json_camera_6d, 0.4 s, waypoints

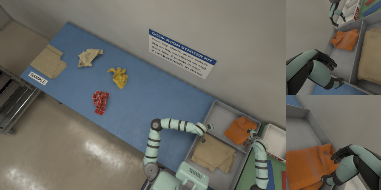R 774 301 1514, 3 35 94, 31 -89 33, 45, tips 13 11 105, 18 68 105, 3 68 105. L 464 254 1497, 2 34 94, -91 39 -12, 31, tips 13 -17 104, 17 -61 105, 3 -61 105. Base. Camera 1707, -2 -34 -94
{"right": {"position": [0.774, 0.301, 1.514], "rotation": [-0.951, -0.276, 0.139, 0.307, -0.894, 0.326], "gripper": 0.045, "thumb": [0.013, 0.011, 0.105], "index": [0.018, 0.068, 0.105], "middle": [0.003, 0.068, 0.105]}, "left": {"position": [0.464, 0.254, 1.497], "rotation": [0.403, 0.857, -0.320, -0.915, 0.387, -0.116], "gripper": 0.031, "thumb": [0.013, -0.017, 0.104], "index": [0.017, -0.061, 0.105], "middle": [0.003, -0.061, 0.105]}, "base": [0.000, 0.000, 0.000]}

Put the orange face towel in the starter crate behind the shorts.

{"right": {"position": [0.721, 0.288, 1.562], "rotation": [-0.983, 0.183, 0.029, -0.155, -0.900, 0.408], "gripper": 0.047, "thumb": [0.013, 0.009, 0.105], "index": [0.018, 0.069, 0.105], "middle": [0.003, 0.069, 0.105]}, "left": {"position": [0.464, 0.254, 1.497], "rotation": [0.403, 0.857, -0.320, -0.915, 0.387, -0.116], "gripper": 0.032, "thumb": [0.013, -0.017, 0.104], "index": [0.017, -0.061, 0.105], "middle": [0.003, -0.061, 0.105]}, "base": [0.000, 0.000, 0.000]}
